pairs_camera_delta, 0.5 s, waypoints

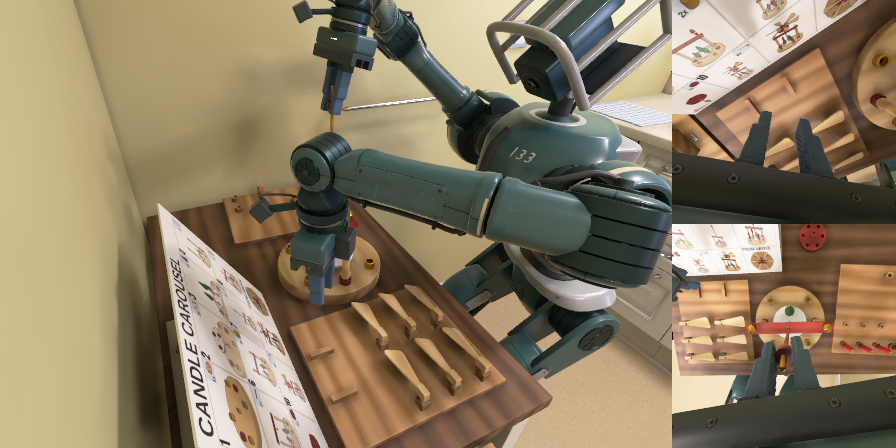R -8 -212 687, -23 88 42, -59 -47 66, 17. L -22 98 584, -2 83 55, 34 -51 79, 28. Base. Camera 1388, 2 -83 -55

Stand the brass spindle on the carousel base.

R: position x=-3 y=+88 z=+59 grip=-10 | base forward=+0 left=+0 turn_left=+0.0
